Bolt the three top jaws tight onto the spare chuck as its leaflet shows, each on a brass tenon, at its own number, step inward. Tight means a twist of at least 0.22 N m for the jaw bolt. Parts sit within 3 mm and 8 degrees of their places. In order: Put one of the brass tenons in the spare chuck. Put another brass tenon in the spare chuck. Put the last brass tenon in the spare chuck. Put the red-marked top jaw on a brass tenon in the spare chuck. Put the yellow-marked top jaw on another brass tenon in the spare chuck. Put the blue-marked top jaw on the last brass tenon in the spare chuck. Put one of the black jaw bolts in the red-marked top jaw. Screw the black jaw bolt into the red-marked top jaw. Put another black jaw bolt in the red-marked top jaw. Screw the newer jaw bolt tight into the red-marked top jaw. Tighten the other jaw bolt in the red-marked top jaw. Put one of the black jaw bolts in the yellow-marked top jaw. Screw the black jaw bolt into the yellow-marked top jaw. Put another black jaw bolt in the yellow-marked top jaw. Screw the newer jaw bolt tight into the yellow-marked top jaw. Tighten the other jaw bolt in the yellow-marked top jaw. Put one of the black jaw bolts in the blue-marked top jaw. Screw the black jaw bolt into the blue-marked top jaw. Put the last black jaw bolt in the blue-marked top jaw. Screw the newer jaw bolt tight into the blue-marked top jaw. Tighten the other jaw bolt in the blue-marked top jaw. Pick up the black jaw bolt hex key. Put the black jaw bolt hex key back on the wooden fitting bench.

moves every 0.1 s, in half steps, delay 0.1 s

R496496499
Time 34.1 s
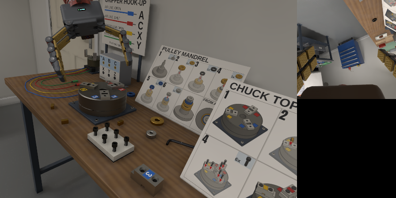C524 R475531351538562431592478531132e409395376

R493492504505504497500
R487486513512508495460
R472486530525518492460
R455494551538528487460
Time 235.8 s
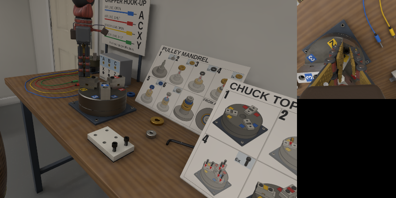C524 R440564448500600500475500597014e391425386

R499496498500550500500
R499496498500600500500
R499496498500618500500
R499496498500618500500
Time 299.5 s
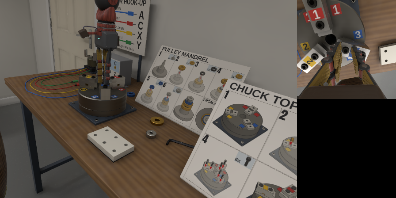C524 R465563431500600500567500426022e402427381

R498496500502380500500
R498496500500382500500
R498496500500382500500
R498496501500380500500
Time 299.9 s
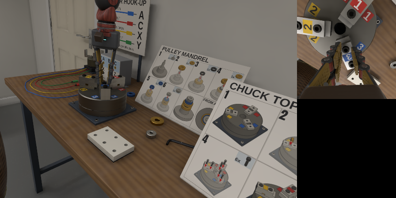C524 R465563431500600500600500506022e402427381

R498496500502380500500
R496496499502382500500
R496496499500382500500
R496496499500380498478
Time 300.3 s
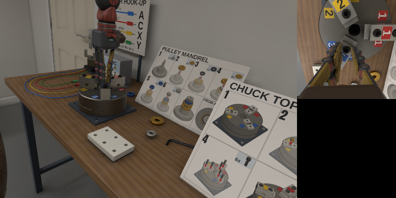C524 R465563431500600500558500582022e402427381

R496498499502380500500
R497498497500388500500
R498496500500430500500
hold
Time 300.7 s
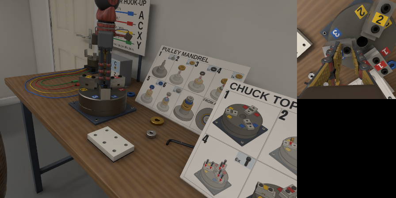C524 R465563431500600500474500597022e402427381

hold
hold
hold
hold
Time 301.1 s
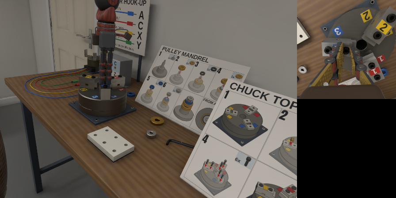C524 R464564432500600500464500593013e402427381

R499494496500550498500
R499494496500598498500
R499494494498618500500
R499494494498620500500
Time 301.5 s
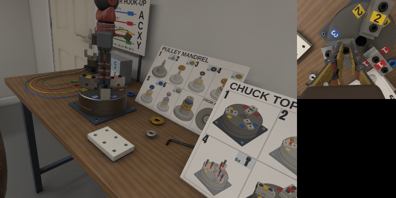C524 R464564432500600501498499600013e402426381

R499494494498620500500
R499494494500620500500
R499494494500620500500
R499494494498620500500
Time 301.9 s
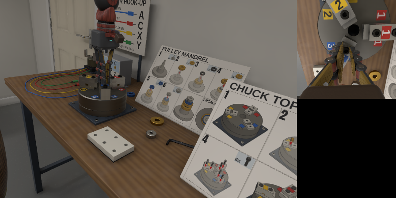C524 R465564431500600501576499565013e402426381

R499494496498620501500
R499494496498620501500
R497494495500620500500
R497494495500620500500
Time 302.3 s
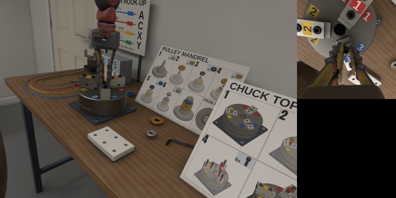C524 R465564431500600500598500482013e402427381

R497494495498622500500
R499496496498622500500
R499496496500620500500
R499496496500620500500
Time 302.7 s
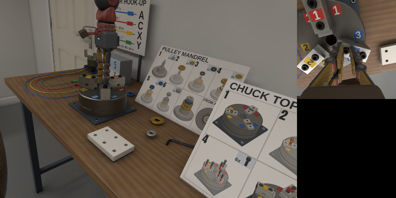C524 R465564431500600500548500412013e402427381

R499496496498620500500
R499496498498620500500
R499496498498620500500
R499496496500622498500
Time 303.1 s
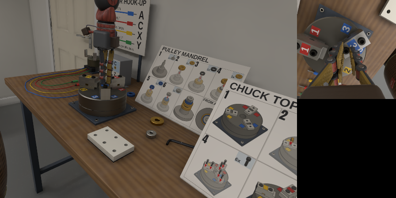C524 R464564431500600500453500412013e402427381

R499496496500622498500
R499496496498620500500
R499496498498620500500
R499496496498622500512
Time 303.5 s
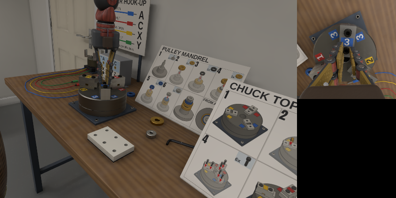C524 R464564431500600500405500470014e402427381

R497496495500622500500
R499496496500614500500
R501496496498572500500
hold
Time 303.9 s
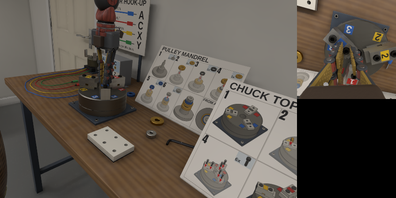C524 R464563431500600501416499554018e402427381

hold
R496498501500500498500
R496498499
hold
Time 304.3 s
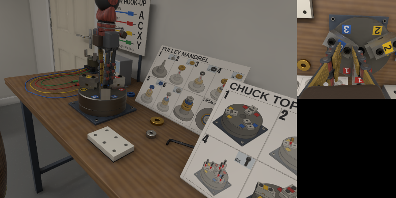C524 R465563431500600500422500563026e402427381

hold
R499494498500462500500
R499488498500422500500
R498484500500400500500
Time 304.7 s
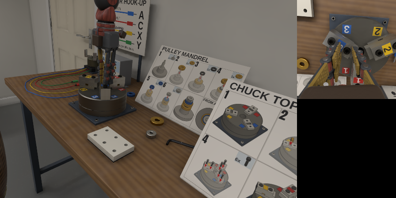C524 R464563431500600500416500554026e402427381

R496482499500392500500
R497482497500388500500
R499484496500388500500
R500488492500388502500
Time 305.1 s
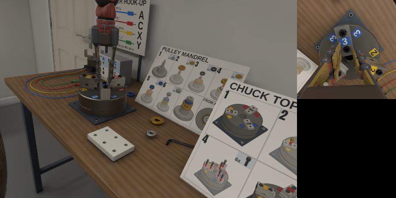C524 R464560431501600500402501479026e400425380

R500492490500388502500
R501494488500386500500
R501496486500386500500
R501496486500388500500
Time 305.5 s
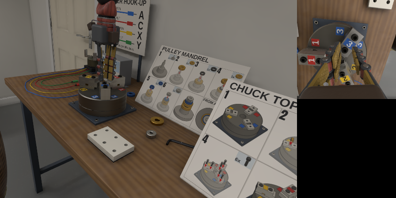C524 R465559429500600500451500413026e400425379

R501496486500388500500
R501496486500388500500
R501498486500388500500
R501498486500388500500
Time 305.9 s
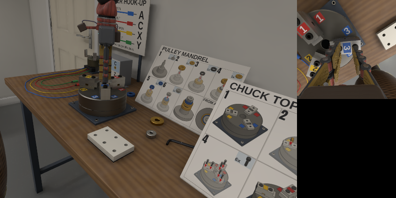C524 R466559426500600500533500406026e400424378

R501496486500388500500
R501496486500388500500
R501496486500386500500
R499498485500386500500
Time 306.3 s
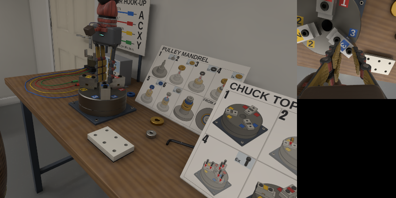C524 R467559423500600500596500472026e400424376

R499500487500388500500
R500504492500388500500
R499508496500388500500
R499510498500388500500
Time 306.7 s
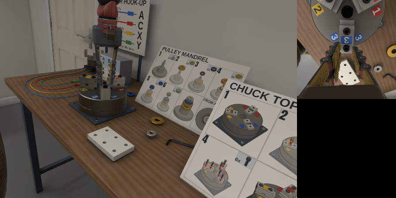C524 R468560421500600500584500554026e401425376

R499510498500388500474
R498508500500396498500
R496508499502410499500
R496502499500446500500
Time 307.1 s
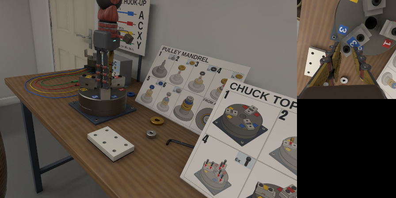C524 R468563421500600500529500596026e402425377

R497498497500480500500
hold
hold
hold
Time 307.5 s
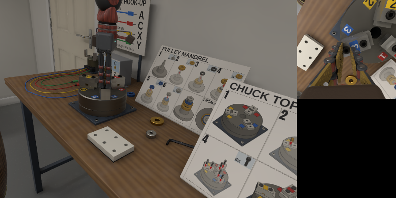C524 R468563421500600500504500600015e402425377

hold
R497498497500550500500
R497498497500600500500
R497498497500620500500
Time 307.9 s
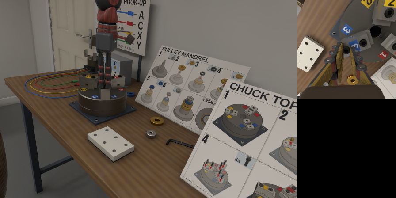C524 R468563421500600501529499596015e402425376

R499498498498620500500
R499498498498618501500
R499498498500618500500
R499498498500620500500
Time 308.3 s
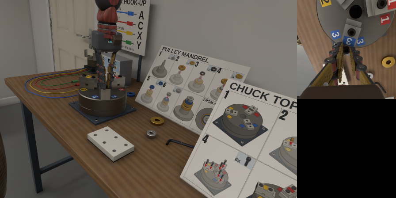C524 R468563421500600500588500547014e402426377

R500498498500620500500
R500498498500620500500
R500498498500620498500
R500498498500620498500
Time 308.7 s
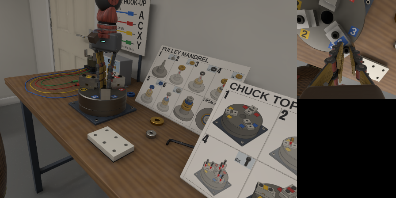C524 R467563421500600500592500461014e402426377

R502498499500618500500
R503498497500618500500
R503498497500620498500
R503498495499620498500
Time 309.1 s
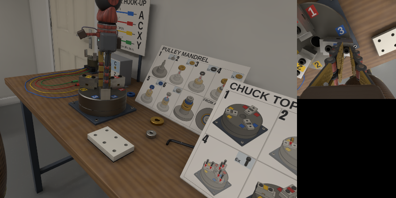C524 R467563421499600500527500404014e402426377

R503498495499620498500
R501498494499620498500
R501498494499618498500
R502498492498618500500
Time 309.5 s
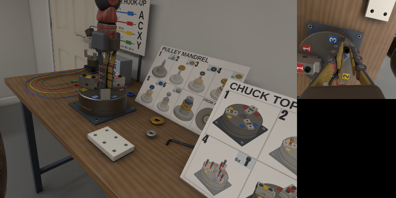C524 R467564421500600500441500419014e402425377

R500498492498620500500
R500498492498620500500
R500498492498620500510
R498498493498618500508
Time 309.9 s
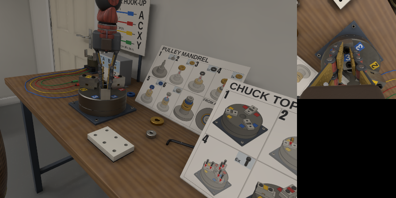C524 R467564422500600501400500495014e402425376

R498498493496602499500
R498498493498520500500
R499498498500432500500
R498500501500388500500
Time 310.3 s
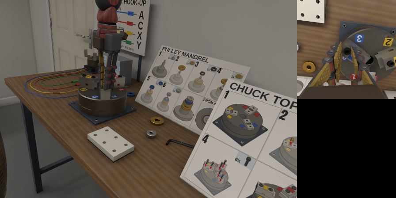C524 R467563421500600501414500552023e402425376

R498500501498380500500
R498498501500380500500
R496498499502380500500
R497498497500380500500
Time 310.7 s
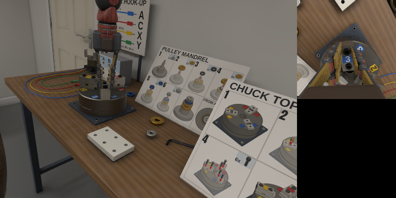C524 R468563421500600500405500469022e402426377

R497498497500380500500
R496498499500380500500
R497498497500382500500
R497498497500382500500
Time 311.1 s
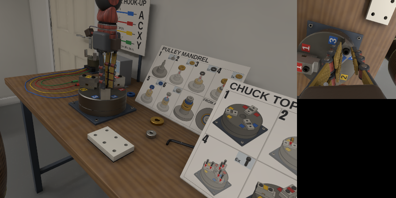C524 R468563421500600500476500403022e402425376

R498498500500380500500
R498498500500380500500
R498498500500380500500
R499498498500380500500
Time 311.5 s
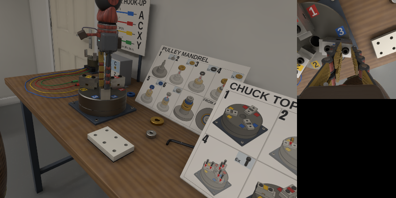C524 R468563421500600500561500421022e402425376

R498498500500380500500
R498498500500382500500
R498498501500382500500
R498498501500380500500
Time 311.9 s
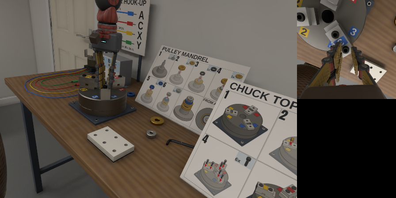C524 R468563421500600500599500487022e402426376

R498498500500380500500
R497498497500380500500
R496498499500382500478
R496498499500382500500
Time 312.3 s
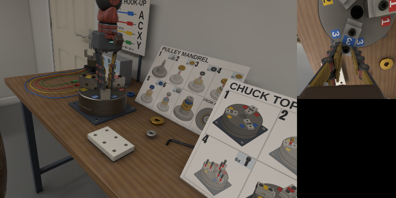C524 R468563421500600500564500577022e402426377

R496498499500388500500
R496498499500430500500
R496498499500474500500
hold
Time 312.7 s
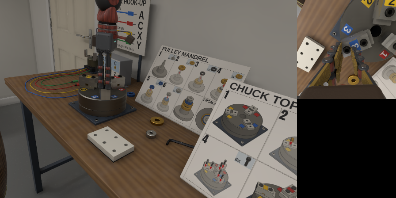C524 R468563421500600500507500600017e402426377

R497496497
hold
hold
R497496497500552500500
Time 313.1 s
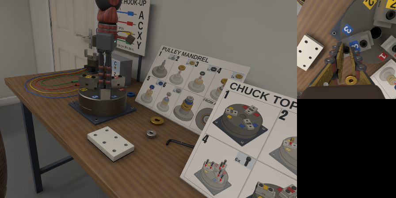C524 R468564421500600500504500600014e402426377

R497496497500600500500
R497496497500620500500
R499496498500620500500
R499496498500620500500
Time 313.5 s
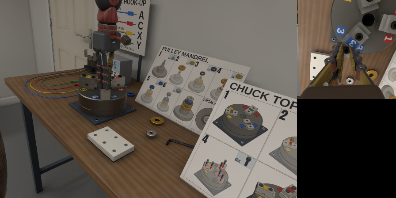C524 R468564421500600500559500581014e402425377

R499496498500620500500
R499496498500618500500
R500496498500618500500
R500496498500620500500
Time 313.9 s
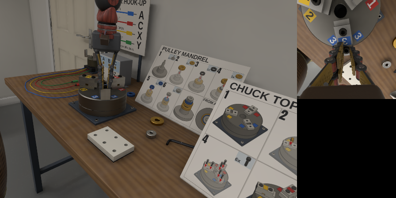C524 R467564421500600500600500493014e402426376

R500496498498620500500
R500496498498620500500
R501496496500620498500
R501496496500620498500
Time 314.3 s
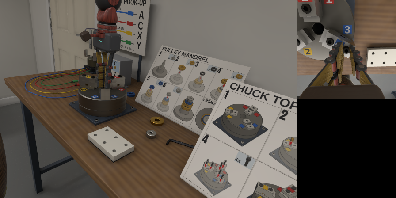C524 R467564421499600500566500425014e402426377

R501496496500618498500
R501496494498618500500
R501496494498620500500
R501496494498620500500
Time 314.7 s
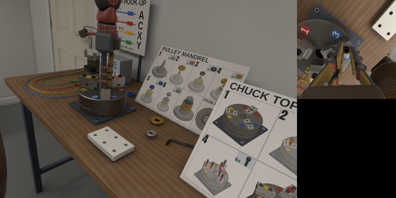C524 R467564421500600500483500402014e402426376

R501496494499620498500
R501498494499620498500
R499498494498618500500
R499498494498618500500
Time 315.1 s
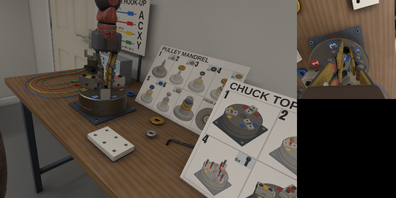C524 R467564422500600501412500453014e402425376

R499498494498620500510
R499498494498620500508
R498498493498602500500
R498498493498520500500
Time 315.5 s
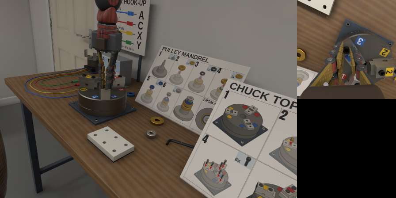C524 R467564422500600501408500539014e402425376

R498498493498430500500
R497498495498388500500
R498498500500380500500
R498498500500378502500
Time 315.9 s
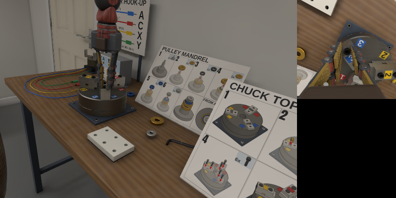C524 R467563420501600500401500513022e402425376

R496498499500380500500
R496498499500380500500
R496498499500380500500
R498498500500380500500
